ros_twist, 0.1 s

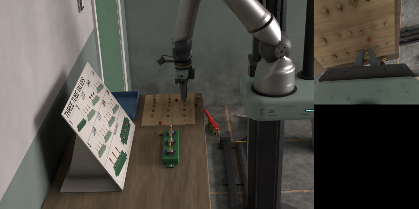R -80 -333 39, 0 0 -100, -99 16 0, 16. Base. Camera 1824 -294 893, -90 -7 -42, -5 100 -6

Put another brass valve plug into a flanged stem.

twist: {linear: {x: 0.000, y: 0.000, z: 0.000}, angular: {x: 0.00, y: 0.00, z: 0.00}}
gripper: {position: 0.000}
cmd_vel: {linear: {x: 0.000, y: 0.000}, angular: {z: 0.00}}
